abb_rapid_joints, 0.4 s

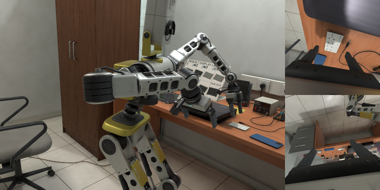R joints 132 78 -122 137 -67 57 161, 327 -166 977, 17 55 -82, -96 30 0, 110. L joints -29 121 -9 105 -53 28 -20, 416 419 832, 30 -17 -94, 36 93 -5, 86. Torso joints 344. Base. Camera 502 -1027 1320, -42 86 -29, 89 45 4
T_ROB_R: MoveAbsJ [131.7,77.5,-122.2,136.6,-66.8,56.8,160.5], vmax, fine, tool0;
T_ROB_R: g_MoveTo 110.0;
T_ROB_L: MoveAbsJ [-28.9,121.1,-8.9,104.9,-53.4,27.8,-20.2], vmax, fine, tool0;
T_ROB_L: g_MoveTo 85.7;
Set_torso [344.5];
Set_base [0.0,0.0,0.0];

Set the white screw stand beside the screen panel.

T_ROB_L: MoveAbsJ [-43.9,123.4,-1.2,101.6,-55.2,20.5,-17.8], vmax, fine, tool0;
